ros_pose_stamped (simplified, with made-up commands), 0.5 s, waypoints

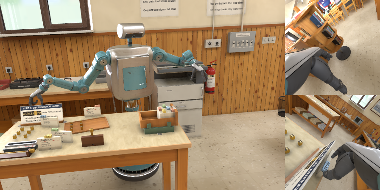R 29 -768 114, 16 -5 -99, -26 -97 0, 33, tips 15 13 124, 15 80 126, 6 44 74. L 345 470 220, 0 0 -100, -85 -52 0, 96, tips 15 12 123, 21 -106 124, 4 -106 125. Base. Camera 1729 -584 631, -89 36 -30, 39 92 -5
right_pose: {position: {x: 0.0288, y: -0.7677, z: 0.1144}, orientation: {x: 0.988, y: -0.129, z: 0.085, w: 0.013}}
right_gripper: {position: 0.0334}
right_thumb: {thumb_x: 0.0151, thumb_y: 0.0135, thumb_z: 0.1243}
right_index: {index_x: 0.0154, index_y: 0.0800, index_z: 0.1255}
right_middle: {middle_x: 0.0059, middle_y: 0.0438, middle_z: 0.0744}
left_pose: {position: {x: 0.3453, y: 0.4702, z: 0.2196}, orientation: {x: -0.872, y: 0.490, z: -0.001, w: 0.002}}
left_gripper: {position: 0.0960}
left_thumb: {thumb_x: 0.0152, thumb_y: 0.0120, thumb_z: 0.1231}
left_index: {index_x: 0.0212, index_y: -0.1057, index_z: 0.1242}
left_middle: {middle_x: 0.0041, middle_y: -0.1062, middle_z: 0.1253}
base: {forward: 0.0000, left: 0.0000, turn_left: 0.000}

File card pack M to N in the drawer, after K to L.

right_pose: {position: {x: 0.0333, y: -0.7674, z: 0.0924}, orientation: {x: 0.988, y: -0.128, z: 0.085, w: 0.014}}
right_gripper: {position: 0.0320}
right_thumb: {thumb_x: 0.0151, thumb_y: 0.0147, thumb_z: 0.1243}
right_index: {index_x: 0.0154, index_y: 0.0786, index_z: 0.1255}
right_middle: {middle_x: 0.0059, middle_y: 0.0440, middle_z: 0.0739}
left_pose: {position: {x: 0.3453, y: 0.4701, z: 0.2195}, orientation: {x: -0.872, y: 0.490, z: -0.001, w: 0.002}}
base: {forward: -0.0001, left: -0.0001, turn_left: 0.000}
